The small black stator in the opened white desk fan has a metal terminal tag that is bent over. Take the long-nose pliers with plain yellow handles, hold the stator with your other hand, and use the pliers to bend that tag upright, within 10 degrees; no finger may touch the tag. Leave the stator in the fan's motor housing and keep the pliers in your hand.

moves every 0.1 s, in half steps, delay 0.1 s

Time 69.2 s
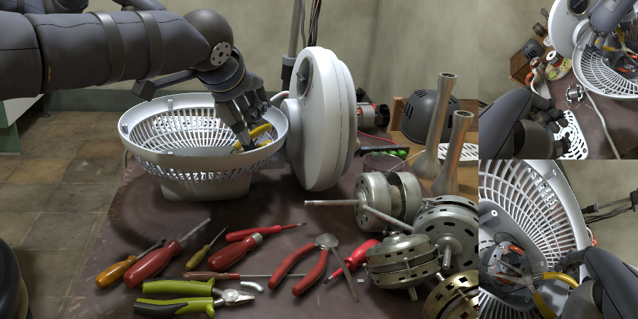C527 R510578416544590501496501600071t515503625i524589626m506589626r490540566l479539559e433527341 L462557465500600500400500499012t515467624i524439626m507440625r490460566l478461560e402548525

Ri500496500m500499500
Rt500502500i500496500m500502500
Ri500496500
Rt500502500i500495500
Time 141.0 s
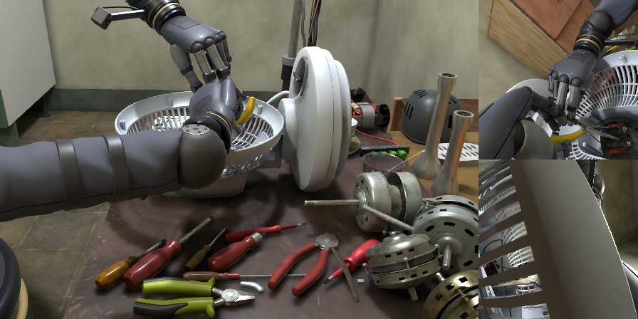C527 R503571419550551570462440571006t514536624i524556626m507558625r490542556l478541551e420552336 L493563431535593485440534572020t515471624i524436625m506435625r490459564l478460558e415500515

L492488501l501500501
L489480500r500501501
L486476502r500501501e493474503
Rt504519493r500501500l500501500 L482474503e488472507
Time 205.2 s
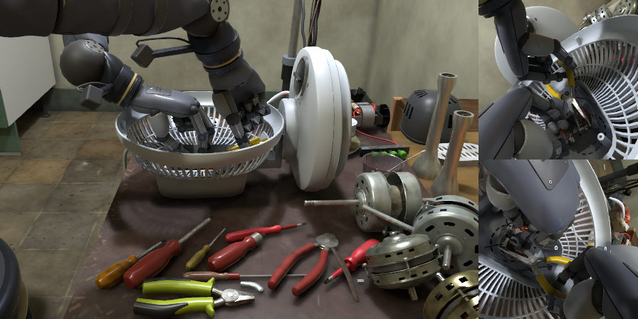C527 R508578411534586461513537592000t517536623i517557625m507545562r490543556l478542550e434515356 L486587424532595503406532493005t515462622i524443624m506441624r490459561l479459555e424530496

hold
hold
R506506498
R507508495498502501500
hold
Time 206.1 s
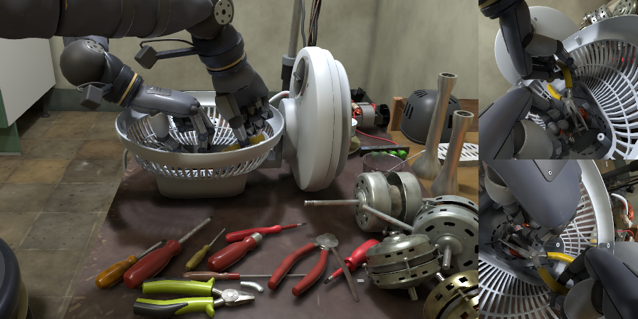C527 R509579410532586460514538592000t516542621i517552623m507545562r490543556l478542550e434515357 L486587424532595503406532493005t515462622i524443624m506441624r490459561l479459555e424530496

Rt501508497i502490496
Rt499493503i499505502m500499512r500497510l501497509
Rt500500501i500499500m500499510r500497509l501498508
Rt499495502i499504501m500499510r500498509l501498508
Rm500500502r500500502l500500503
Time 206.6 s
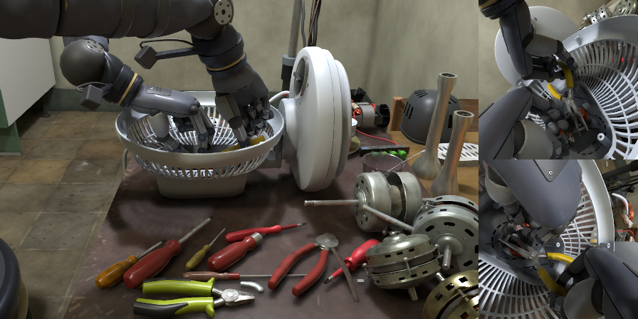C527 R509579410532586460514538592000t515539623i516554624m507544572r490540564l479539558e434515357 L486587424532595503406532493005t514462622i524443624m506441624r490459561l479459555e424530496

R503504501t499496501i499504501m500500502r500500501
R503504503t500494501i499506501
R502504504i499506500
R502502504t500494500i499508500
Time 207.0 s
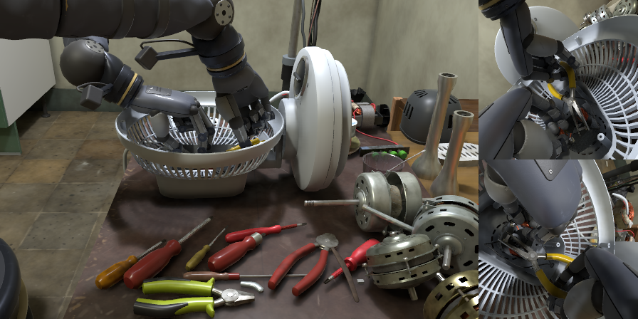C527 R509579410532586460514538592003t515534624i516559625m507544574r490540566l479539560e433515358 L486587424532595503406532493005t515462622i524443624m506441624r490459561l479459555e424530496

hold
Rt500497500i500503501
R501504502i500501500
Rt500497500i500502500
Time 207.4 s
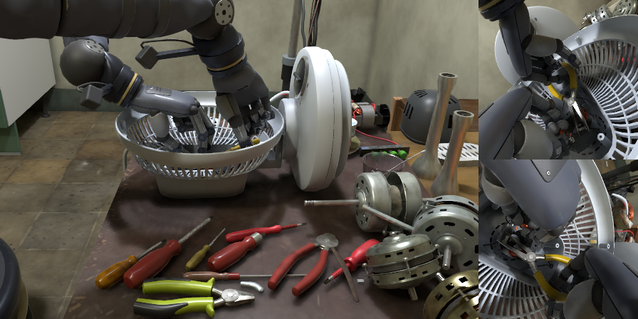C527 R509579411532586460514538592011t515529624i515565626m507544574r490540566l479539560e433515358 L486587424532595503406532493005t515462622i524443624m506441624r490459561l479459555e424530496

R501500502
R499496503t500497500i500503500
R498490505
R496488506t501497500i500504500
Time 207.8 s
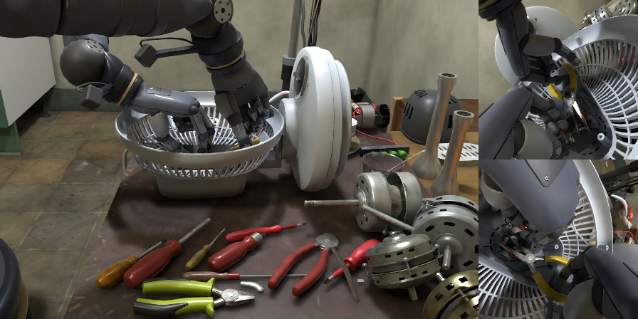C527 R508578411532586460514538592015t515526624i515568625m507544574r490540566l479539560e434515358 L486587424532595503406532493005t515462622i524443624m506441624r490459561l479459555e424530496

R495486509i500503500
R495488509501498502500t500495500i499505500
R497492508505496502500i500503500
R499498507508494503500t500495500i500505500
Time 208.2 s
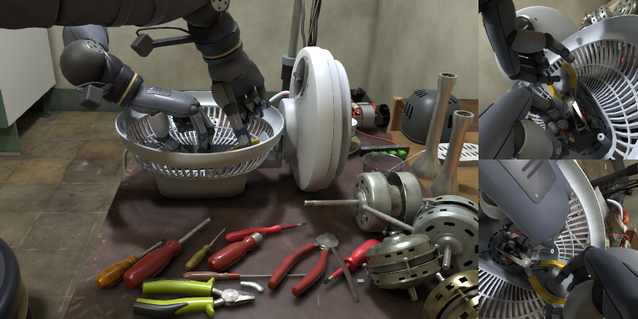C527 R507575413533586462512537592022t515522624i515573625m507544574r490540566l479539560e434513357 L486587424532595503406532493005t515462622i524443624m506441624r490459561l479459555e424530496

R498500505509492505500t500496500i500503500
R496500506509492505500t500494500i500505500
R497502503509492505500
R498504505510492504500t500494500i500505500
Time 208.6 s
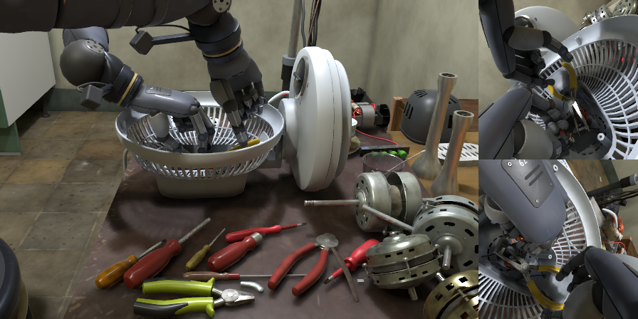C527 R506574415532590469506531595030t515516624i515578625m507544574r490540566l479539560e434515355 L486587424532595503406532493005t515462622i524443624m506441624r490459561l479459555e424530496

R498506505510490504500
R498506505510490504500t500495500i500506500
R500506504509492505500
R500506504509492505500t500495500i500506500
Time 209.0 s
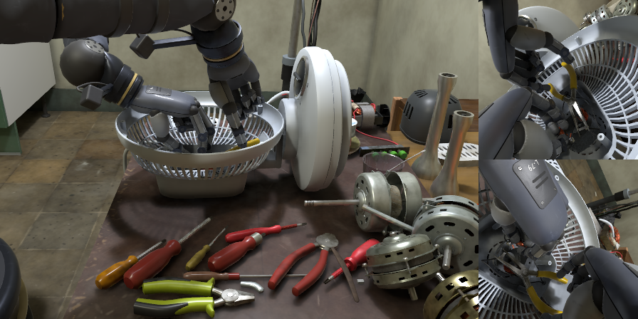C527 R505575416531592478498524597038t515511624i515583625m507544574r490540566l479539560e434517354 L486587424532595503406532493005t514462622i524443624m506441624r490459561l479459555e424530496

R498508505509492505500
R499508503509494505500t500495500i500504500
R501506502508494503500
R501506502505496502500
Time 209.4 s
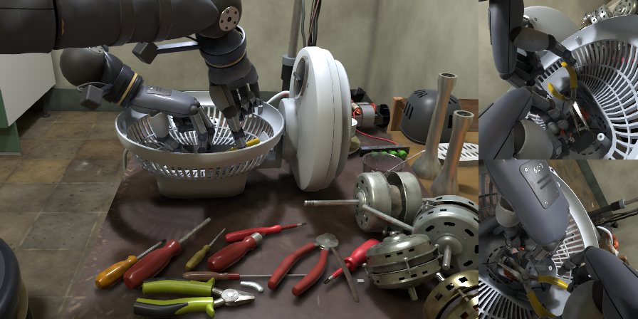C527 R505576417529594485493517598045t515506625i515588625m507544574r490540566l479539560e433519354 L486587424532595503406532493005t515462622i524443624m506441624r490459561l479459555e424530496

R501504502
hold
hold
hold
R504512498494496502500
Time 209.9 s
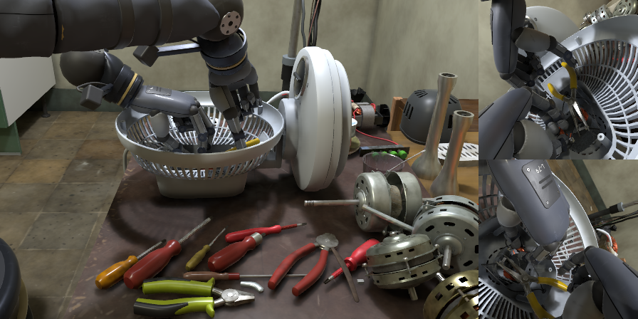C527 R504576417529595486492517598046t515505625i515588625m507544574r490540566l479539560e433520354 L486587424532595503406532493005t515462622i524443624m506441624r490459561l479459555e424530496

R505520496491492504500
R504520498490490502500
R504516498492494501500
R504510498494496502500
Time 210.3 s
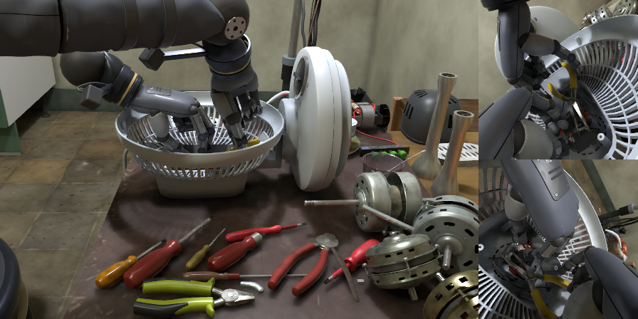C527 R505580417529594482486523596046t515505625i515588625m507544574r490540566l479539560e433520360 L486587424532595503406532493005t515462622i524443624m506441624r490459561l479459555e424530496

R504506498496498502500t500501500i500499500
Rt500505500i500495500m500500498r500500499l500500499
R502504499497500499500t500503500i500497500m499500500r500500501l501500500
R502504499497502499500t500504500i500496500m500500499r500501500l500500499
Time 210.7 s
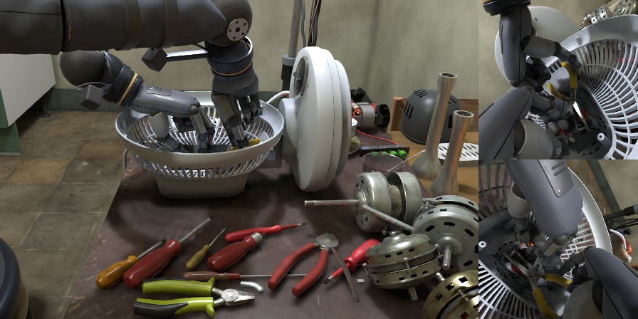C527 R505580416528594480485525596042t515508625i515585625m506544573r490540565l479539559e433520362 L486587424532595503406532493005t515462622i524443624m506441624r490459561l479459555e424530496

R504504500497506499500t500505500i500495500m500500497r500501498l500501498
R506504498497508497500i500494500r500500497l500500497
R504504498497508497500t500506500i500495500m500500497r500500497l501500497
R504504498495504498500t500506500i500495500m500500497r500500497l501500498
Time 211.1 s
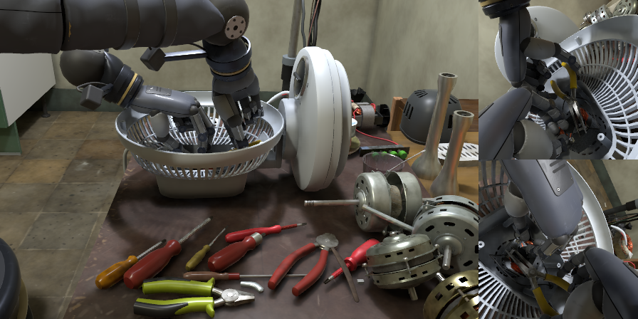C527 R506580416529593477490527596037t515511625i515581625m506544571r490540563l479539557e433520361 L486587424532595503406532493005t514462622i524443624m506441624r490459561l479459555e424530496

R502504499t500506500m500500497r500500497l500501498
Rt500504500r500501498
Rt500503500i500498500
Rt500502500m500500501r500501500l500500501
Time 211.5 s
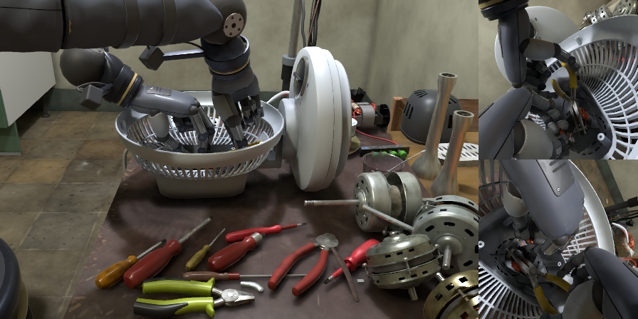C527 R506580416530592475491529595036t515512625i515581626m506544568r490541561l479540555e433520362 L486587424532595503406532493005t515462622i524443624m506441624r490459561l479459555e424530496

Rt500501500i500499500m500500502r500500501
R502504499498500501500m500500503r500500502l500499502
R503504501496502500500t500501500r500499502e501490508
R504504500492504497500m500500502r500499502l501499502
R504502500i501499500m500500502
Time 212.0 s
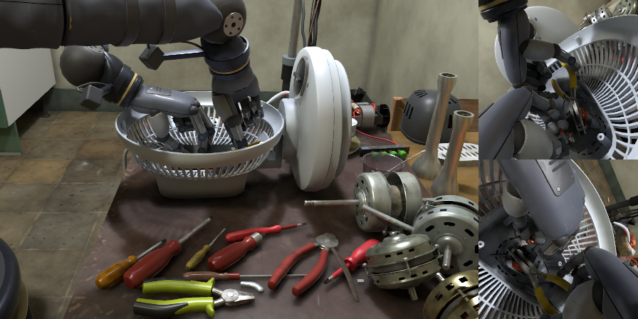C527 R506581416530591472492532595036t515512625i515582626m506544571r491540563l479539557e433518363 L486587424532595503406532493005t515462622i524443624m506441624r490459561l479459555e424530497

Rr500500502
Rt499500500
Rt500502500i500497500
Rt500504500i500496500m500500499r499500499
Rm500500498r499501498l500501499
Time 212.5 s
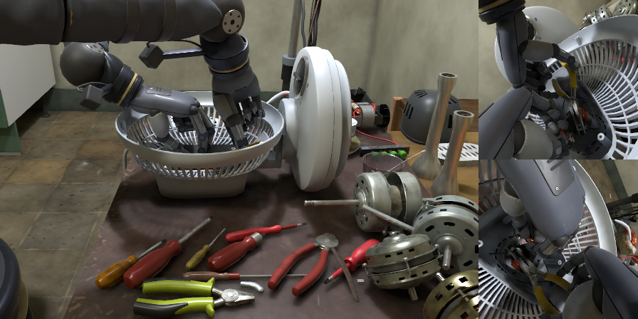C527 R506580416530591471493532594036t515512625i515581626m506544572r490540564l479539558e433518363 L486587424532595503406532493005t515462622i524443624m506441624r490459561l479459555e424530497

Ri500496500m500500497r500500497l500501498
Rt500504499r500501498
Rm500500498r500500498l500500498
Ri500496499
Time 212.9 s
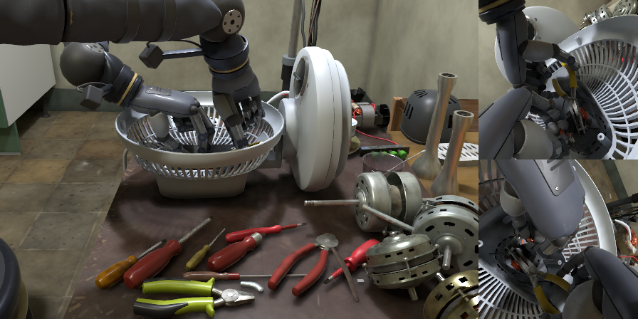C527 R506580416530591471493533594035t515512624i515581626m506544569r490541562l479540556e433518363 L486587424532595503406532493005t515462622i524443624m506441624r490459561l479459555e424530496

hold
hold
Rt500505500i500496500
hold
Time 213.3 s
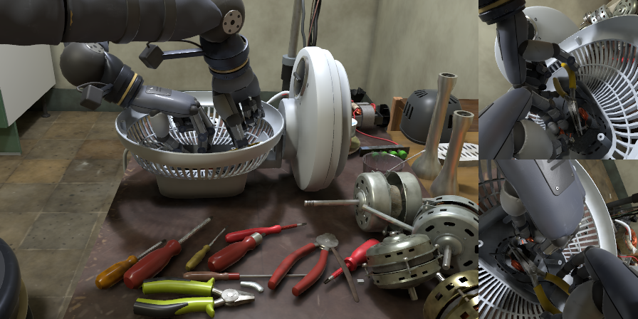C527 R506581416530591471493532594033t515514624i515579625m506544569r490541561l479540555e433518363 L486587424532595503406532493005t515462622i524443624m506441624r490459561l479459555e424530497

hold
hold
Rt500502500i500498500
R501498502t500499500i500501500
R497492503t500498500i500502500
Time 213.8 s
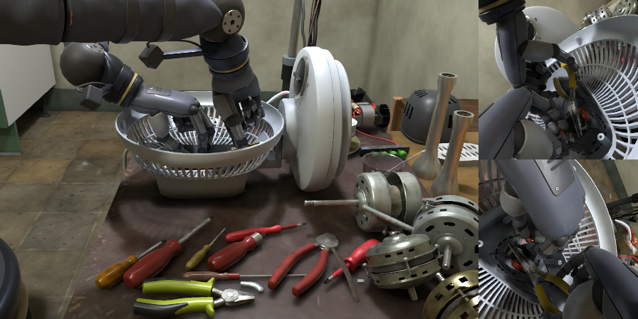C527 R506580416530591471493532594032t515514624i515579625m506544569r490541561l479540555e433518363 L486587424532595503406532493005t515462622i524443624m506441624r490459561l479459555e424530497

R495486504t500496500i500503500
R495486504t500499500i500502500m500500502r500500502l500500502
R498488505m500500504
R500492504502504499500t500504500i500497500m500500506r500500505l500499504
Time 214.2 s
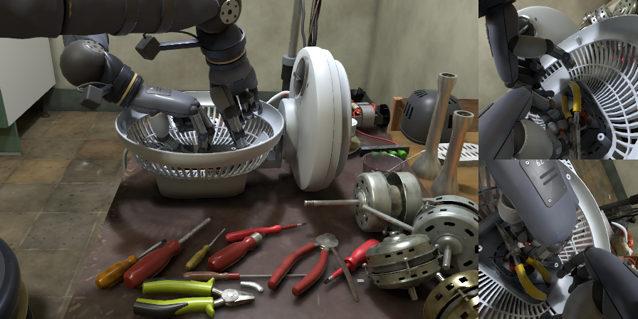C527 R505577417531591471493533594036t515512624i515581625m506544570r490541562l478540556e433516361 L486587424532595503406532493005t515462622i524443624m506441624r490459561l479459555e424530497

R503496501504508498500t500505500i500495500m500500503r500500503
R506500498506510499500t500503500i500497500m500500502r500500503
R506502499506512499500t500502500i500498500r500500501
R506502499506514498500t500508499i500493499m500500499r500500499l501501499
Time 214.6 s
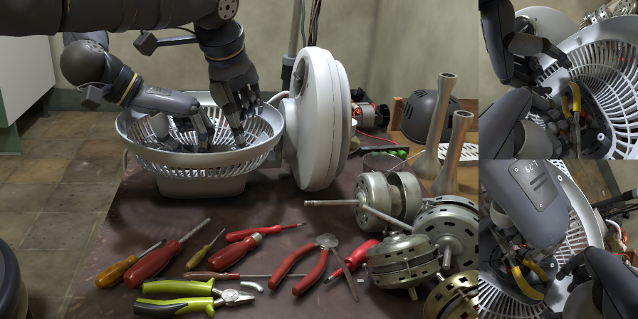C527 R505576417529591472500529596030t515516624i515578625m506543574r490540566l478539559e433516359 L486587424532595503406532493005t515462622i524443624m506441624r490459561l479459555e424530497

R504502500506516498500t500504500i500495500m499500500r500499500l501500500
R507500501508516499500t500504500i500495500r500500501
R507502501508514499500t500503501i500496501m500500501r500500501l500500501
R506502499506514498500t500503500i500496500
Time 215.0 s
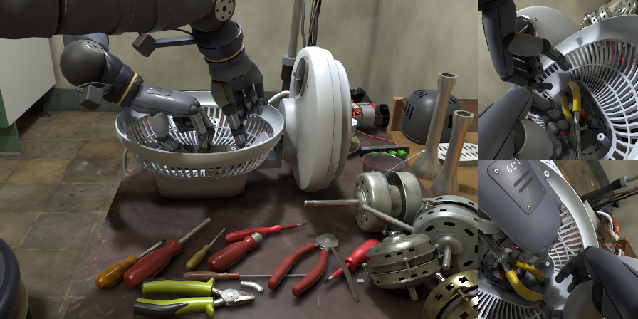C527 R506576417528592474511524596022t515521624i515572625m506543574r490540566l479539559e434516356 L486587424532595503406532493005t515462622i524443624m506441624r490459561l479459555e424530497

R506502499506514498500t500504500i500495500
R506500499506512498500t500505500i500494500
R504502498504510498500
R504502498504508498500t500504500i500495500
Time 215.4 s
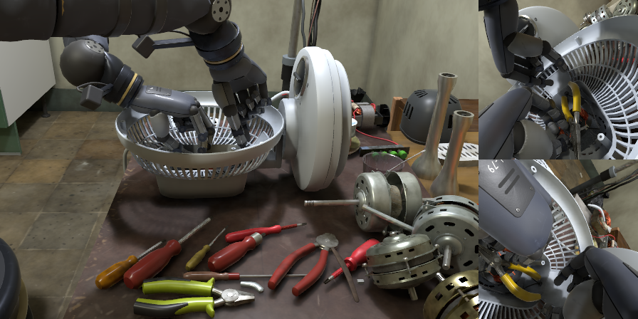C527 R507576417527593474521520596013t515526624i515566626m506543574r490540566l479539560e434515353 L486587424532595503406532493005t515462622i524443624m506441624r490459561l479459555e424530497

R503502501502506499500t499505500i500494500
R503504501i500494500
R503506501t500504500i501494500
R504508498501500502500t500505500i501494500
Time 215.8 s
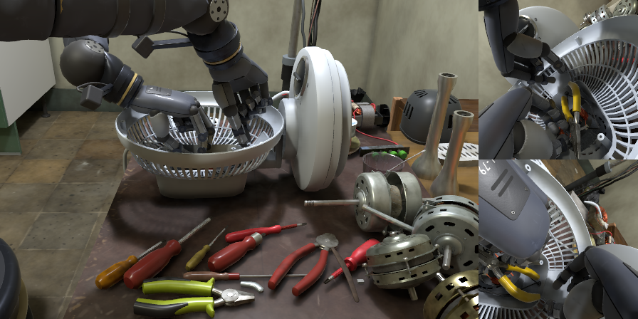C527 R507576417527593474523519595005t515531624i516559626m506543574r490540566l479539560e434515353 L486587424532595503406532493005t515462622i524443624m506441624r490459561l479459555e424530496

R506510498t500505500i501494500
R506512498t500505500i500494500
R504512498t500505500i500495499
R504512498t500501500i500502500
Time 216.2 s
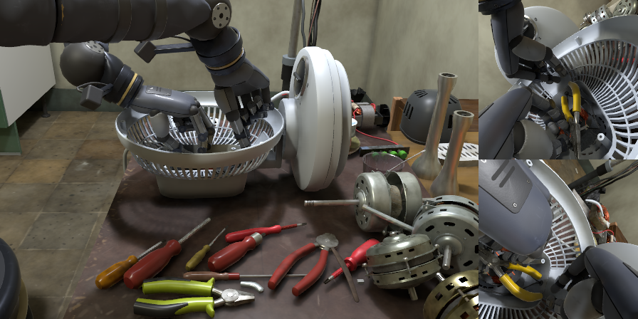C527 R508578417526593475523519595000t515537625i516553626m506543574r490540566l479539560e434517354 L486587424532595503406532493005t515462622i524443624m506441624r490459561l479459555e424530496

R504508498i499505500
hold
R502502499
Rt500497500i500503500
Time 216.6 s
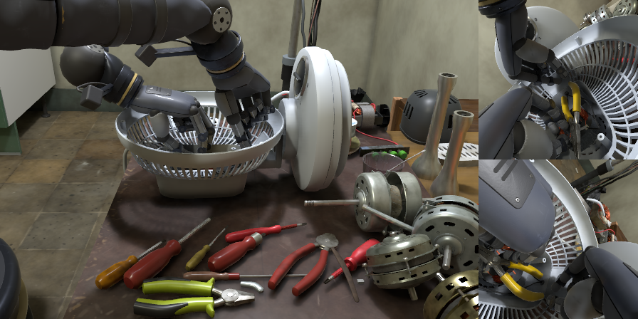C527 R508578416527593475523519595000t515537625i516557626m506543574r490540566l479539560e434517354 L486587424532595503406532493005t515462622i524443624m506441624r490459561l479459555e424530496

hold
hold
hold
Rt500497500i499503500
R502504499
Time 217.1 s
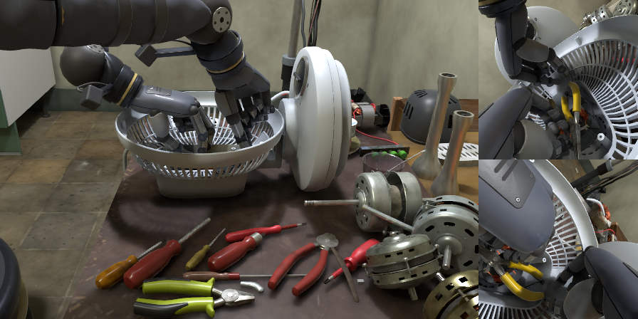C527 R508578416527593475523519595003t515533625i516560626m506544574r490540566l479539560e434517354 L486587424532595503406532493005t515462622i524443624m506441624r490459561l479459555e424530496

hold
hold
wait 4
R497502499500500504500t501498500i500503500
R491500499498500510500
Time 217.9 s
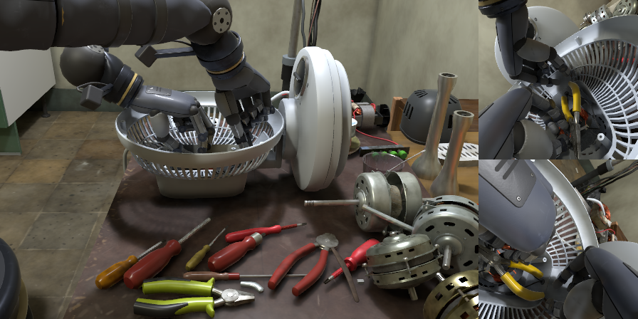C527 R507579416526593475523520595007t515531625i515562626m506544574r490540566l479539560e434517354 L486587424532595503406532493005t515462622i524443624m506441624r490459561l479459555e424530496

R485502500493502518500t500498500
R480504498489504526500
R476506495489504531500
R474510496489504531500
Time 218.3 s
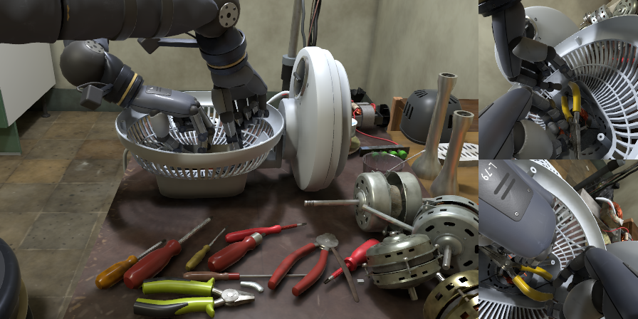C527 R502579415509595469521529593010t515529625i515564626m506544574r490540566l479539560e433517361 L486587424532595503406532493005t515462622i524443624m506441624r490459561l479459555e424530496

R479514496491504525500
R484518494494502518500
R492520491496500510500
R499518492t500501500i500499500
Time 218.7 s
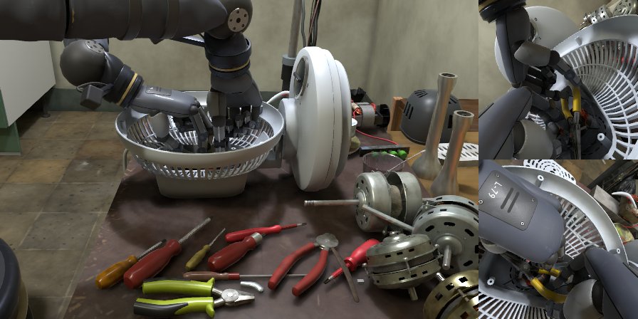C527 R498582413495593464518536592010t515529625i515564626m506544574r490540566l479539560e431519370 L486587424532595503406532493005t515462622i524443624m506441624r490459561l479459555e424530496

R503514497
R501510497
Rt500501500
hold
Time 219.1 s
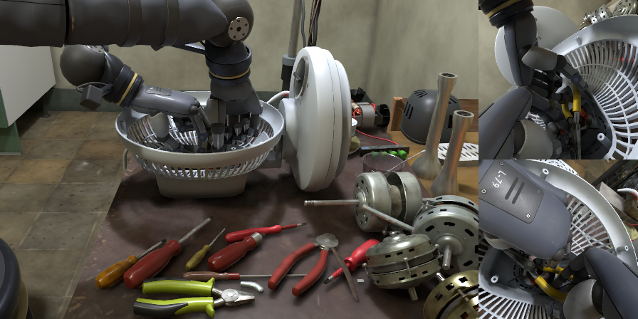C527 R498584413495593464517536591008t515530625i516563626m506544574r490540566l479539560e431520370 L486587424532595503406532493005t515462622i524443624m506441624r490459561l479459555e424530496

R503502501
Rt500505500i500494500
hold
Rt500505500i501494500
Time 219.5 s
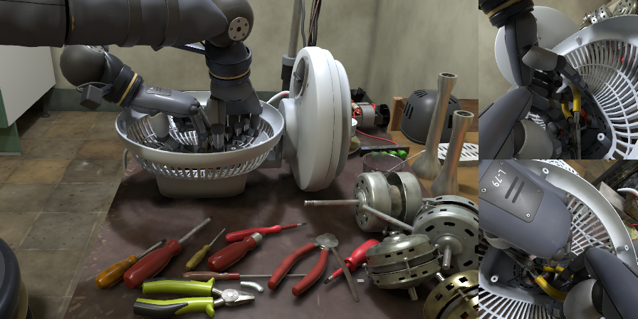C527 R498584413495593464517536591003t515534625i515560626m506544574r490540566l479539560e431520371 L486587424532595503406532493005t515462622i524443624m506441624r490459561l479459555e424530496

Rt500505500i500498500
Rt500501499i501497499
Rt500507498i501491497m500500499r500500499l500500499
Rt501513495i503484494m500500497r500500497l500500497
Rt502517494i503482493l501500497
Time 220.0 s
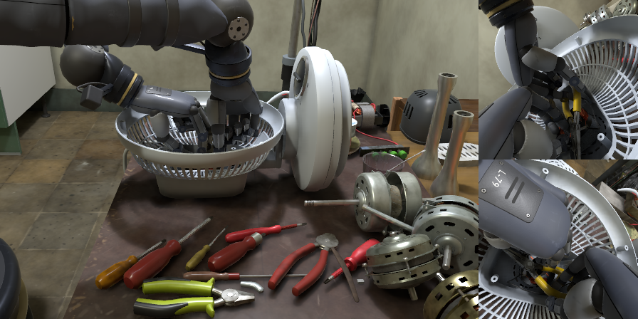C527 R498584413495593464517536591000t515535624i516557626m506544574r490540566l479539559e431520371 L486587424532595503406532493005t515462622i524443624m506441624r490459561l479459555e424530496

Rm500500497r500500497
Rm500500497r500500497l501501498
Rm500500497l501501498
Rm500500497r500500497l500500498
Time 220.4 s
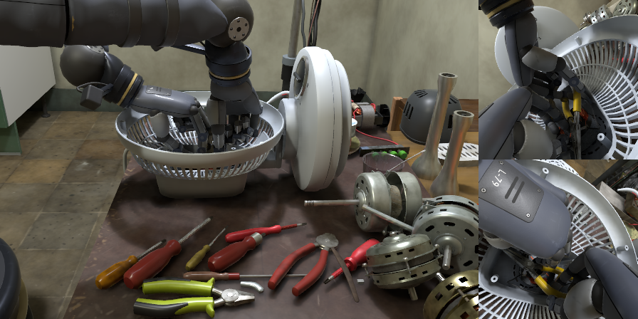C527 R498584413495593464518536591000t515536624i516557626m506544570r490540562l479540556e431520371 L486587424532595503406532493005t515462622i524443624m506441624r490459561l479459555e424530496

Rt502516494m500500497r500500497l500500498
hold
Rm500500497r500501497l500501498
hold
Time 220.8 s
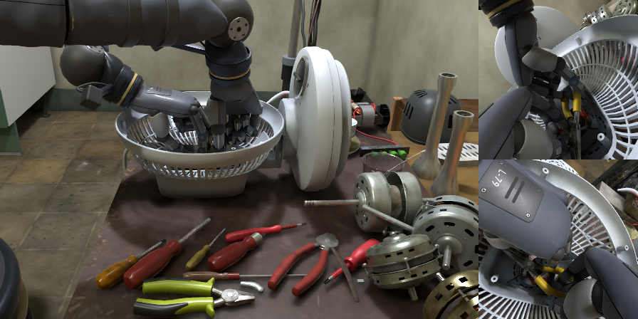C527 R498584413495593464518536591000t515536624i516557626m506544567r490540559l479540553e431520371 L486587424532595503406532493005t515462622i524443624m506441624r490459561l479459555e424530496

Rm500500497l500501498
R504500498503500497500
R502496495508500492500m500501498r499501499l500501499e513490438
R501492491515498489500
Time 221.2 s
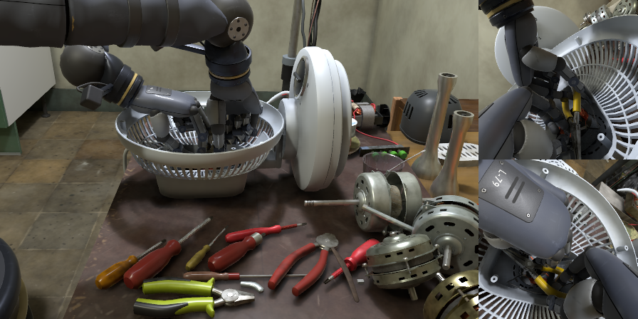C527 R498583413497594465518535592000t515536624i516557626m507544564r490541557l478541551e432519365 L486587424532595503406532493005t515462622i524443624m506441624r490459561l479459555e424530496

R501488491520496485500
R503486492519494483500i503482493r500502499
R508486494514494483500
R514490496511492485500
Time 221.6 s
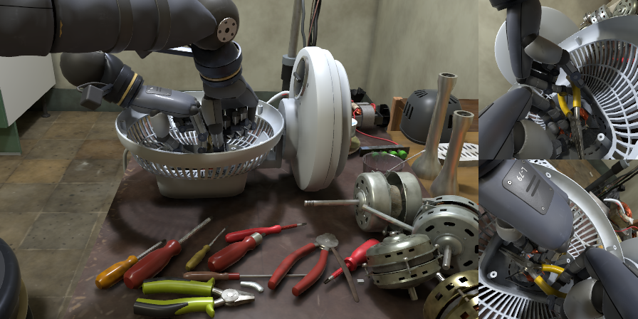C527 R499581411509597477518521596000t516536624i516557626m507545563r490543556l478542551e433518348 L486587424532595503406532493005t515462622i524443624m506441624r490459561l479459555e424530496

R516492497506490489500
R519494498502488490500
R520494502501488491500
R521494504499490494500
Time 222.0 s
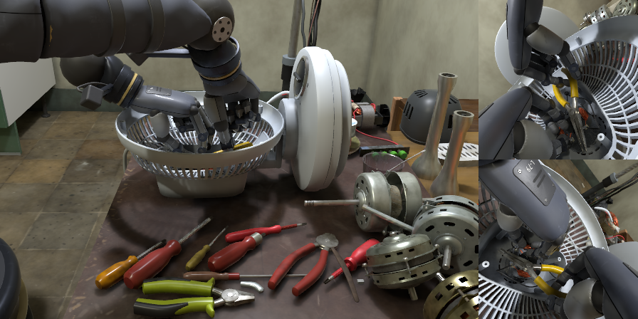C527 R503579411519596482513516598000t516536624i516557626m507545563r490543556l478542551e433519347 L486587424532595503406532493005t515462622i524443624m506441624r490459561l479459555e424530496

R519496505500490496500
R516498506499490498500
R513500505497492499500
R509500505496494500500
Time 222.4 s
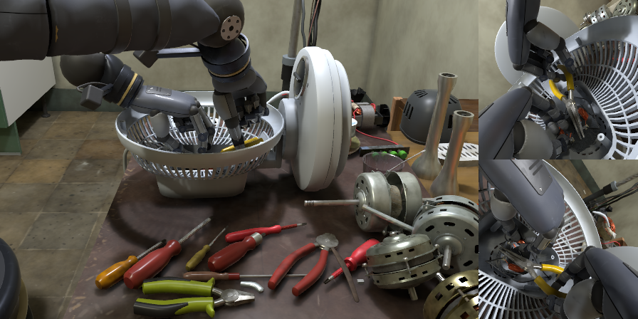C527 R506577412523596483506516598000t516536624i516557626m507545563r490543556l478542551e433519352 L486587424532595503406532493005t515462622i524443624m506441624r490459561l479459555e424530496

R503502503496496500500
R502502504497498499500
hold
hold
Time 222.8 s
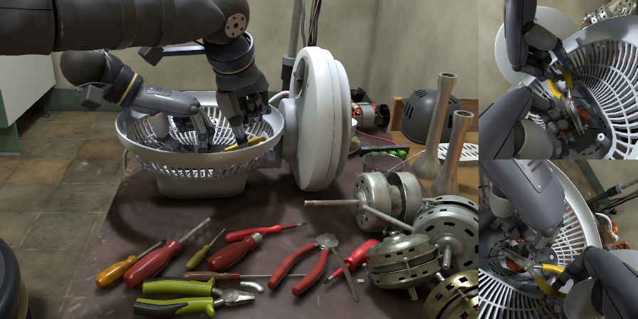C527 R507577413524595481504519598000t516536624i516557626m507545563r490543556l478542551e433519354 L486587424532595503406532493005t515462622i524443624m506441624r490459561l479459555e424530496

hold
R503500503494502501500
R505500507487504501500
R506502508486506502500
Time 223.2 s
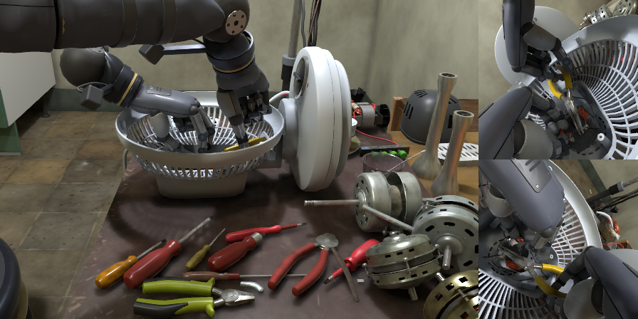C527 R507577413524594477505523597000t515536624i516557626m507545563r490543556l478542551e433518357 L486587424532595503406532493005t515462622i524443624m506441624r490459561l479459555e424530496

R506502508486506502500
R505502507484506503500
R505502507484506503500
R503502503489506500500
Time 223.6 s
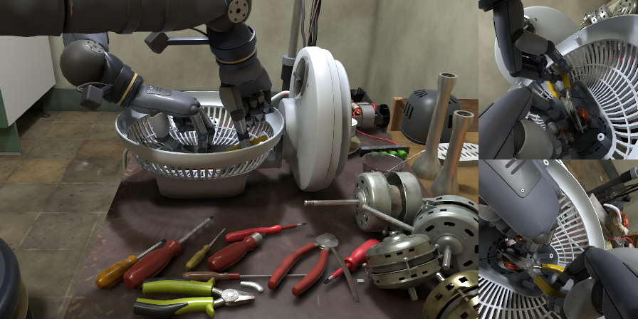C527 R508577414521591465509534594000t516536624i517556625m507545563r490543556l478542551e432516369 L486587424532595503406532493005t515462622i524443624m506441624r490459561l479459555e424530496

R501500497497504499500
R501502493503504497500
R501502493505506496500
R501502493505506496500
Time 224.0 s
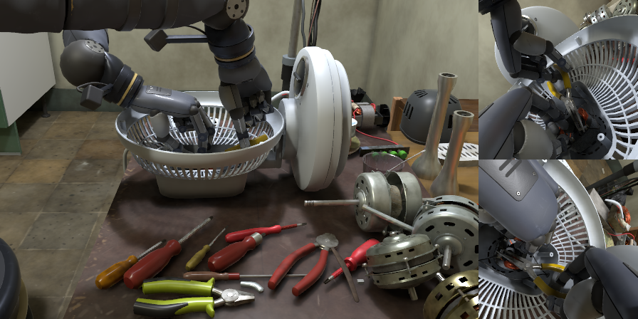C527 R508577413522591464513533593000t516535624i517556625m507545563r490543556l478542551e433516364 L486587424532595503406532493005t515462622i524443624m506441624r490459561l479459555e424530496

R499502494506504498500
R499504494506502498500t502518494i502484494
R499504494507500497500
R499506494511498495500e506498463
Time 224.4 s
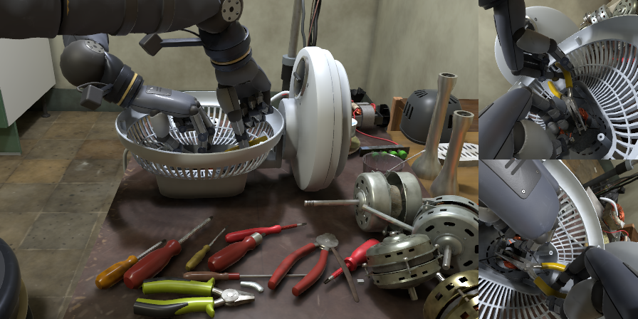C527 R507577412523592468515529594000t515536624i516556626m507545563r490543556l478542551e434516357 L486587424532595503406532493005t515462622i524443624m506441624r490459561l479459555e424530496

R500504496514498496500
R501502497
hold
hold
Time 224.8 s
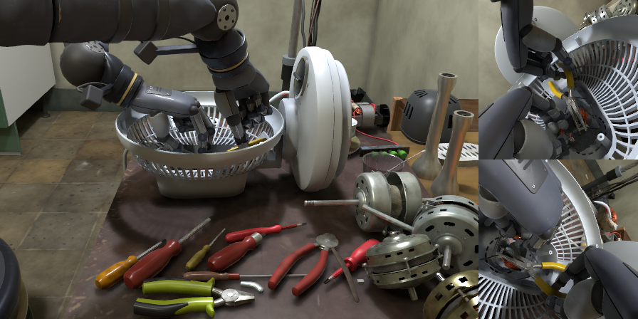C527 R507577412526593474515523596000t515536624i516556626m507545563r490543556l478542551e434516352 L486587424532595503406532493005t515462622i524443624m506441624r490459561l479459555e424530496

R502502499502500499500
hold
R504504500502500499500
R504504500502498499500
